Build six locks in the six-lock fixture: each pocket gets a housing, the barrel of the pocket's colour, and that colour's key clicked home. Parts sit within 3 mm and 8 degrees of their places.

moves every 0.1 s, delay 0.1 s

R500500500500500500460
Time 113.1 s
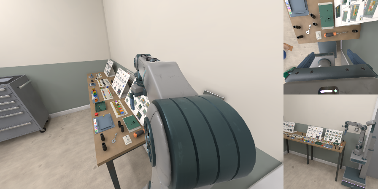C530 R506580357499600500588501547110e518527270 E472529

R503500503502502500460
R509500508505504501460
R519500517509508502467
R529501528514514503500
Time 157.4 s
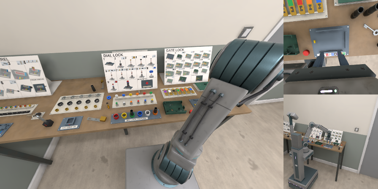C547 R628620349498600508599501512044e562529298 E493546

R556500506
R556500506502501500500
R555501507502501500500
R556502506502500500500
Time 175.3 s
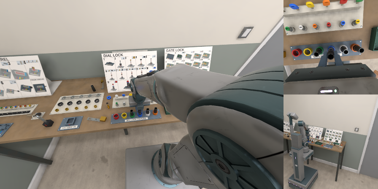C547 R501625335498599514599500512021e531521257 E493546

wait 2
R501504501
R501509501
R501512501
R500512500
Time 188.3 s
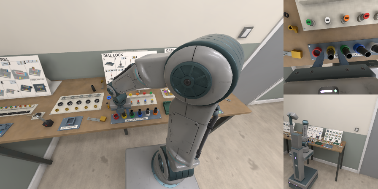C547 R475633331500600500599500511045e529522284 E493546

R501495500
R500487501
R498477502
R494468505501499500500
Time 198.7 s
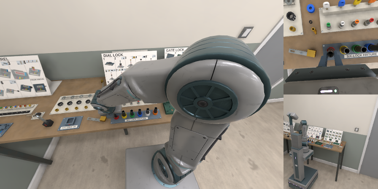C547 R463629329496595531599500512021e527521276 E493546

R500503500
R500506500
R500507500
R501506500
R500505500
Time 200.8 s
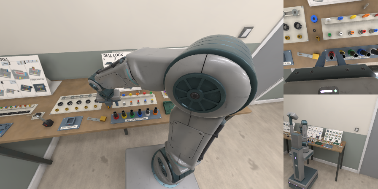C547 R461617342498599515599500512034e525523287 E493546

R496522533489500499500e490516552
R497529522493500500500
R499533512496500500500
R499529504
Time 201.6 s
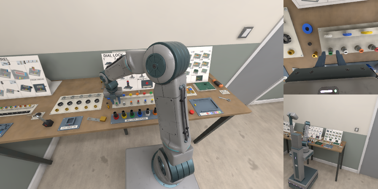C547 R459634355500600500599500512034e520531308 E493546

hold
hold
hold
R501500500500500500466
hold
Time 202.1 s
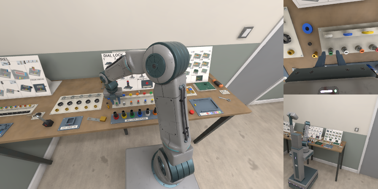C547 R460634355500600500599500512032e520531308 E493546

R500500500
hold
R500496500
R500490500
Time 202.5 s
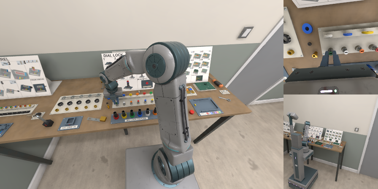C547 R460634355500600500599500512013e520531307 E493546

R502481498
R506472496
R513468491
R521471484
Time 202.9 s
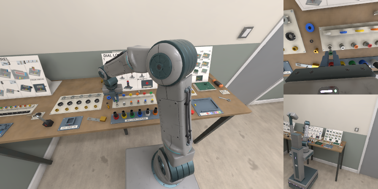C547 R462623353499600500599501512013e524528300 E493546

R529478478
R535484474
R537490473
R537495473
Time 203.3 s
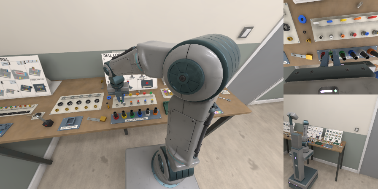C547 R476616342499600500599501512013e530522281 E493546

R532498476499500499500
R525499481
R517501488
R510504494
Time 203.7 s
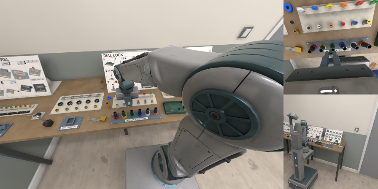C547 R487615334499600500599501512013e533521267 E493546

R504504498
hold
hold
hold
R500500500
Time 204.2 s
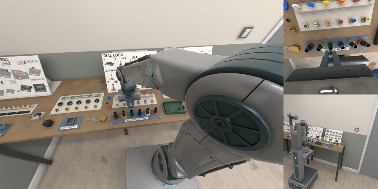C547 R488616333500600499599500512013e533521267 E493546

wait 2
R500504500
R500509501
R499510501
R499509500
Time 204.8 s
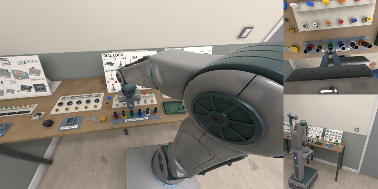C547 R488619333500600499599500512013e533521269 E493546

R500506499
R500504500
hold
hold
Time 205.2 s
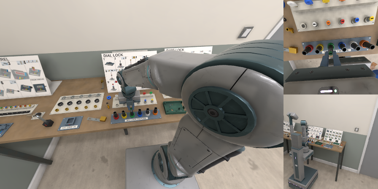C547 R488621333500600499599500512013e533521270 E493546

hold
R501506500
R500511500
R500512499
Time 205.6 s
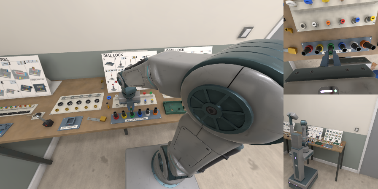C547 R488624333500600499599500512013e532521271 E493546

R500508500
R500504500
hold
hold
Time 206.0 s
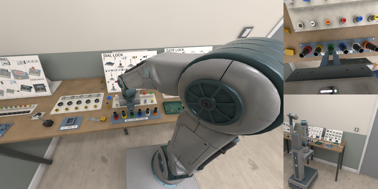C547 R488626333500600499599500512013e532521273 E493546

R500500500500500500514
hold
hold
hold
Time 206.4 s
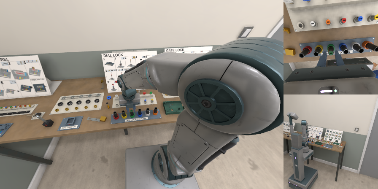C547 R488626333500600499599500512027e532521273 E493546

hold
R500495502
R500490506
R498491520
R496497535
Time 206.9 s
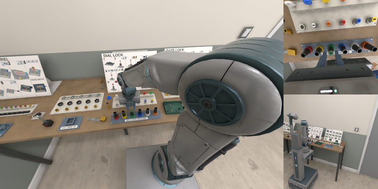C547 R488623337500600500599500512027e532521275 E493546

R494504546500500500500
R494510547
R496518536
R498524523
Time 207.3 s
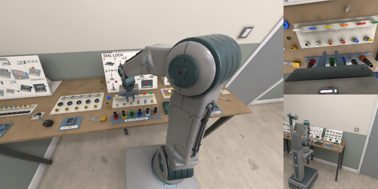C547 R486627355500600499599500512027e530524293 E493546

R499522510
R499516503
R500508500
hold
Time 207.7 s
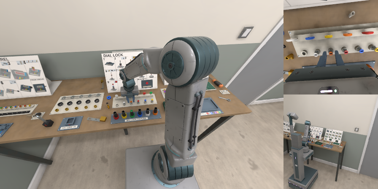C547 R485634358500600500599500512027e529527300 E493546

hold
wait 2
R500500500500500500473
hold
hold
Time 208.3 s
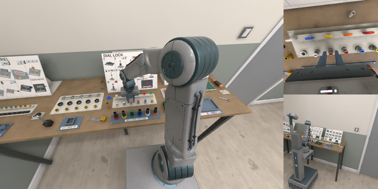C547 R485634358500600500599500512013e529527300 E493546

hold
R500495500
R500487500
R504478498
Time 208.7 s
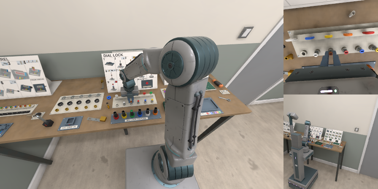C547 R485633358500600500599500512013e530526298 E493546

R511471494
R522469490
R534473485
R542480480500500500500
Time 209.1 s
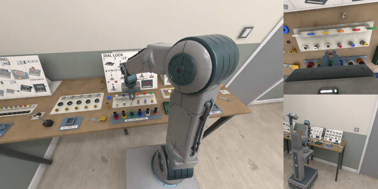C547 R492621355500600500599500512013e533522284 E493546

R547486477
R549492476
R550496477
R545498479
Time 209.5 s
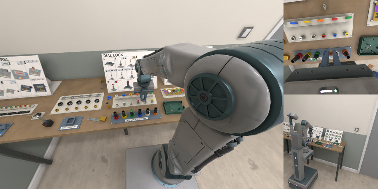C547 R512616345499600501599501512013e534521265 E493546

R537499483
R525501488
R514504494
R506504498
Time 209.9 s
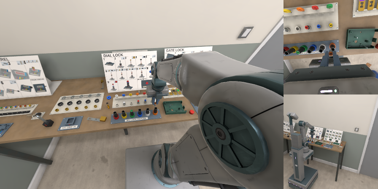C547 R526616339499600500599501512013e534521258 E493546

hold
hold
R500500500
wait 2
R500504500
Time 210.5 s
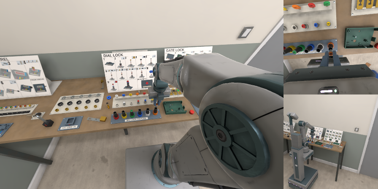C547 R527616338500600500599500512013e534521258 E493546

R500509500
R500510500
R500508500
R500506500
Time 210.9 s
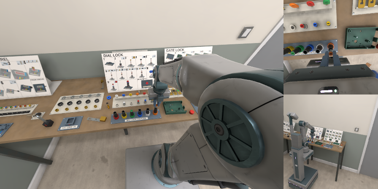C547 R527620338500600500599500512013e534521260 E493546

R500504500
R500502500
hold
hold
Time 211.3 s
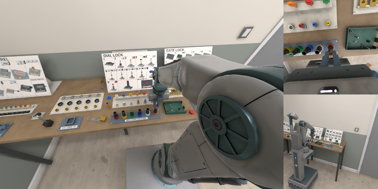C547 R527621338500600500599500512013e534521261 E493546

R500506500
R500511500
R500511500
R500508500
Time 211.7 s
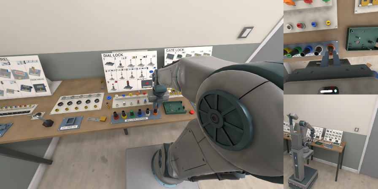C547 R527625338500600500599500512013e535521263 E493546

hold
hold
R500500500
hold
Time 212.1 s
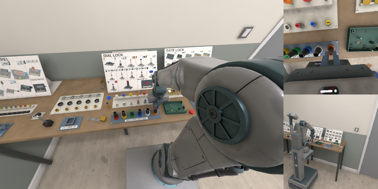C547 R527626338500600500599500512013e535521264 E493546

R500500500500500500514
hold
hold
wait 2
R500495502
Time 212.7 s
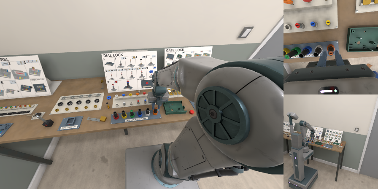C547 R527626338500600500599500512027e535521264 E493546

R499490506
R498492520
R496497535
R494504545
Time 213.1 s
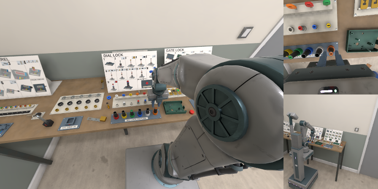C547 R526623344500600500599500512027e536521271 E493546

R494510546
R495518536
R497524523
R498521511
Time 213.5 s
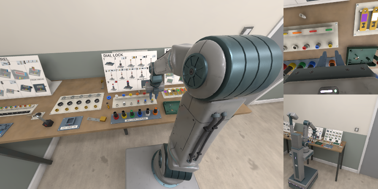C547 R524629361500600500599500512027e537523289 E493546

R500515503
R500508499
hold
R500500500500500501500
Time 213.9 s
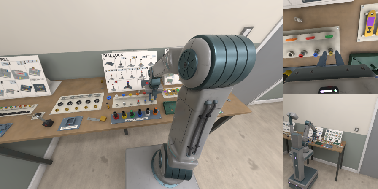C547 R524634363500600500599500512027e537524292 E493546

hold
hold
hold
hold
R500500500500500500473
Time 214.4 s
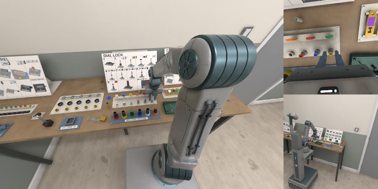C547 R524634363499600500599501512027e538524292 E493546

hold
hold
hold
R500496500
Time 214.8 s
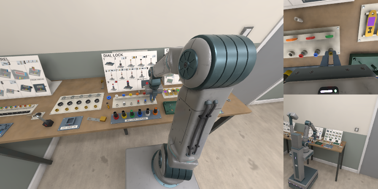C547 R524634363499600500599501512013e538524292 E493546

R500488500
R497479497
R490472493
R480471487
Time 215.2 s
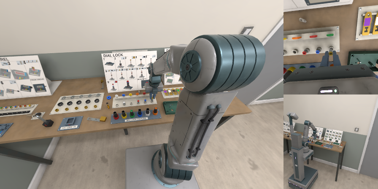C547 R522626361499600500599501512013e537522287 E493546

R469475480
R461481475
R457486472
R455490470
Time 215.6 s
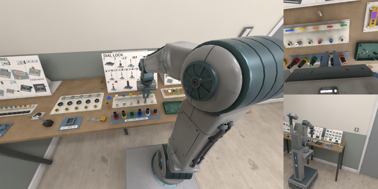C547 R506617351499600501599501512013e534521276 E493546

R454494470
R455496470
R455498471
R460499474500500500500
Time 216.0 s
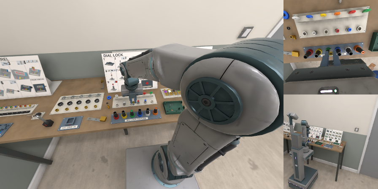C547 R486615338499600500599501512013e532521272 E493546

R467500479
R477501485
R488504492
R495504497
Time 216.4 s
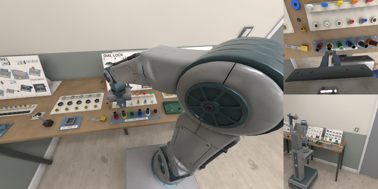C547 R476616332500600500599500512013e531521273 E493546

hold
hold
hold
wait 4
R500504501
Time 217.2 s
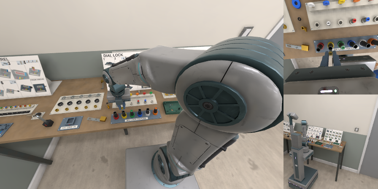C547 R476616331499600500599501512013e531521273 E493546

R499509502
R499510502
R500508501
R500506500
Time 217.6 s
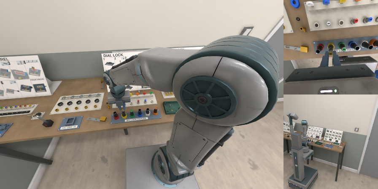C547 R475620332499600500599501512013e531521276 E493546

R500504500
hold
hold
hold
R500506500
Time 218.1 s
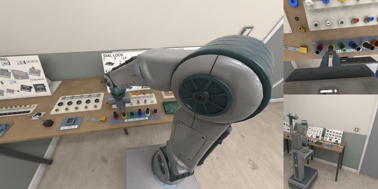C547 R475621332499600500599501512013e530521276 E493546

R500511500
R500512500
R500508500
R500504500
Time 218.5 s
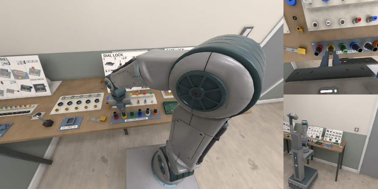C547 R475625332500600500599500512013e530521279 E493546

hold
hold
R500500500500500500514
hold
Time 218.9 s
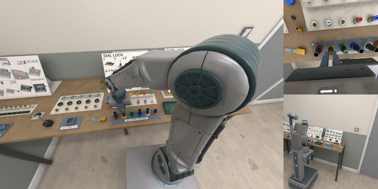C547 R475626332499600500599501512016e530522279 E493546

hold
hold
R501499500
R500495502
R500490506
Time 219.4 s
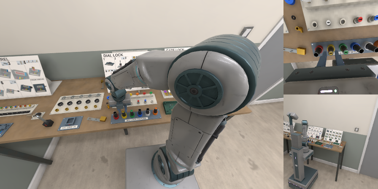C547 R475626332500600500599500512027e530521279 E493546

R498492520
R496497534
R494504545e497509541
R494510546
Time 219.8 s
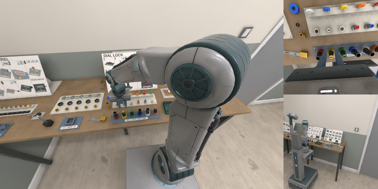C547 R474623343500600500599500512027e528524289 E493546

R496518536
R497524522
R499521510
R500515503
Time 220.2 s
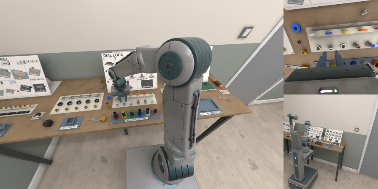C547 R472631356500600500599500512027e526528303 E493546

R500508499
hold
hold
hold
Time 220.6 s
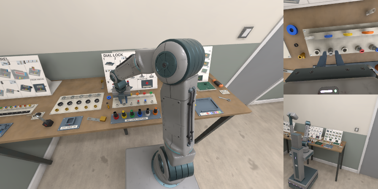C547 R472634356500600500599500512027e526529304 E493546

hold
R500500500500500500473
hold
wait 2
R500495500
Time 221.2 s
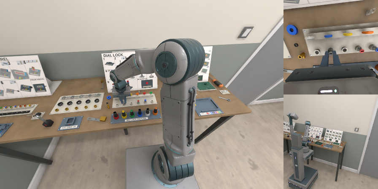C547 R472634356500600500599500512013e526529304 E493546

R500487500
R504477498
R511469495
R521468490
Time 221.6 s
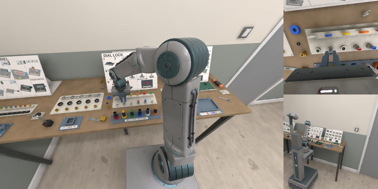C547 R474627355499600500599501512013e528526297 E493546

R533472484
R543480480
R548487478
R549493477
